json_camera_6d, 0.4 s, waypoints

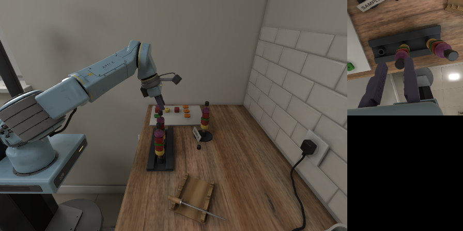R -44 -34 641, 34 82 46, 1 48 -88, 29. Camera 503, 1 -87 -50
{"arm": {"position": [-0.044, -0.034, 0.641], "rotation": [0.942, -0.298, -0.158, 0.006, 0.482, -0.876], "gripper": 0.029}}

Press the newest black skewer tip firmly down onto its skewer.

{"arm": {"position": [-0.053, -0.017, 0.652], "rotation": [0.943, -0.290, -0.161, 0.006, 0.499, -0.867], "gripper": 0.029}}
